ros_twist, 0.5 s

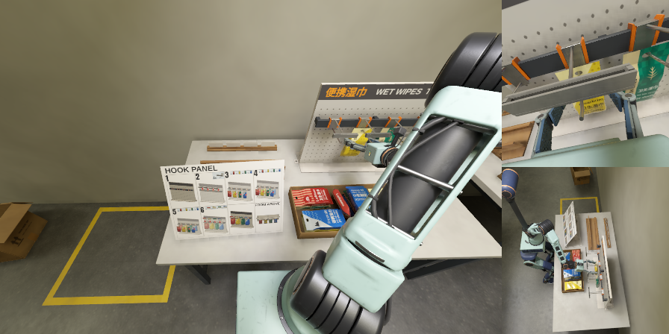R 575 -334 215, 90 -1 -43, 0 -100 0, 87. Base. Camera -1 133 716, 66 -1 -75, -2 -100 0

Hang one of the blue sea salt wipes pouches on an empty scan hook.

twist: {linear: {x: -0.158, y: 0.001, z: 0.061}, angular: {x: -0.04, y: 0.07, z: 0.04}}
gripper: {position: 0.087}
cmd_vel: {linear: {x: 0.000, y: 0.000}, angular: {z: 0.000}}
